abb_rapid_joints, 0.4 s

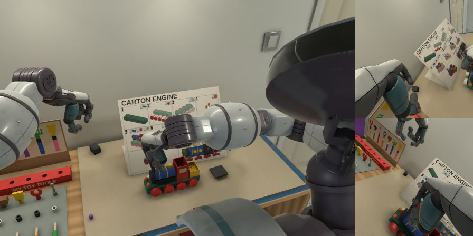R joints 102 19 -82 116 36 -91 75, 643 154 136, 7 0 -100, 96 27 7, 0, tips 24 44 134, 28 67 135, 9 54 93. L joints 103 65 -63 95 90 -67 -4, 779 367 250, -3 -5 -100, -84 54 0, 15, tips 24 -34 133, 26 -83 135, 9 -54 92. Torso joints 418. Base. Camera -66 326 822, 78 -28 -56, -33 -94 2
T_ROB_R: MoveAbsJ [101.7,19.2,-81.6,115.8,36.5,-90.7,74.7], vmax, fine, tool0;
T_ROB_R: g_MoveTo 0.0;
T_ROB_R: Set_thumb [24.2,44.3,133.6];
T_ROB_R: Set_index [27.8,66.5,135.5];
T_ROB_R: Set_middle [8.8,54.4,92.7];
T_ROB_L: MoveAbsJ [103.2,64.8,-63.0,95.4,90.4,-66.7,-3.9], vmax, fine, tool0;
T_ROB_L: g_MoveTo 14.7;
T_ROB_L: Set_thumb [24.0,-33.5,133.0];
T_ROB_L: Set_index [25.7,-83.0,135.0];
T_ROB_L: Set_middle [9.0,-54.2,92.4];
Set_torso [418.2];
Set_base [0.0,0.0,0.0];

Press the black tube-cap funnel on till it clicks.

T_ROB_R: MoveAbsJ [101.6,19.2,-81.7,115.8,36.3,-90.6,74.7], vmax, fine, tool0;
T_ROB_R: g_MoveTo 0.3;
T_ROB_R: Set_thumb [24.2,47.9,133.8];
T_ROB_R: Set_index [27.8,64.9,135.5];
T_ROB_R: Set_middle [8.8,54.4,92.8];
T_ROB_L: Set_thumb [24.0,-33.2,133.7];
T_ROB_L: Set_index [25.7,-83.2,135.1];
T_ROB_L: Set_middle [9.0,-54.0,92.1];
